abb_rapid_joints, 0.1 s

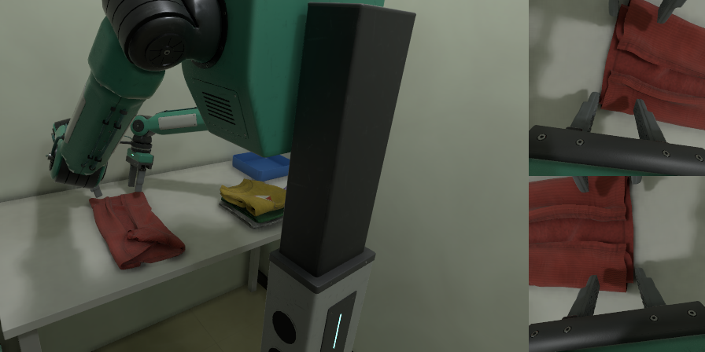R joints 51 -2 -64 42 60 -72 -52, 657 48 46, -9 24 -97, 100 -3 -9, 51. L joints 38 8 -23 54 35 -90 -81, 673 172 51, -10 -24 -97, -99 8 8, 49. Torso joints 810. Base. Camera -475 513 603, 67 -63 -38, -66 -75 9
T_ROB_R: MoveAbsJ [51.1,-1.6,-63.8,42.3,59.5,-72.3,-51.8], vmax, fine, tool0;
T_ROB_R: g_MoveTo 50.9;
T_ROB_L: MoveAbsJ [38.0,8.3,-23.4,53.9,35.2,-90.0,-80.7], vmax, fine, tool0;
T_ROB_L: g_MoveTo 49.3;
Set_torso [809.8];
Set_base [0.0,0.0,0.0];

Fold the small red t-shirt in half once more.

T_ROB_R: MoveAbsJ [51.2,-2.6,-63.6,39.4,59.7,-71.2,-53.7], vmax, fine, tool0;
T_ROB_L: MoveAbsJ [38.4,8.1,-23.5,52.0,35.1,-88.6,-81.5], vmax, fine, tool0;
